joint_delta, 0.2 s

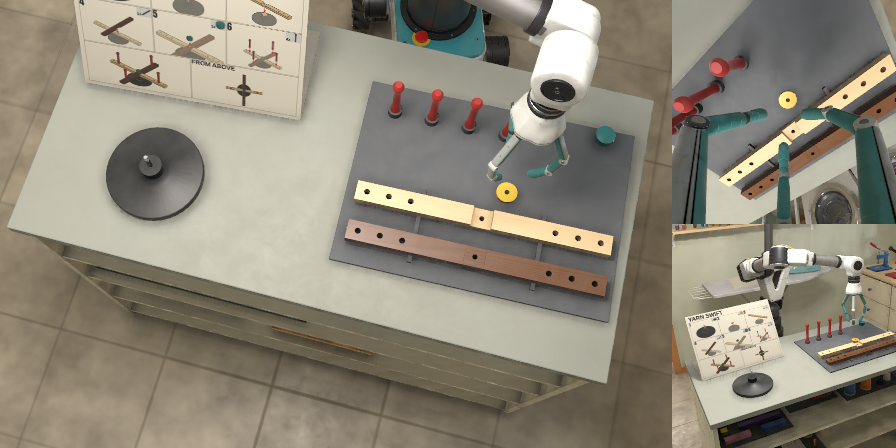R joints 119 13 -111 86 109 -78 63, 661 12 126, 9 -5 -99, 99 8 9, 52, tips 0 -32 199, 28 16 199, -28 16 199. Torso joints 282. Base. Camera 1151 -298 1422, -29 0 -96, 4 100 -1

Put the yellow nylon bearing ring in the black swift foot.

R454480482451508526566500t500500500i500500500m500500500 T503 B500500500
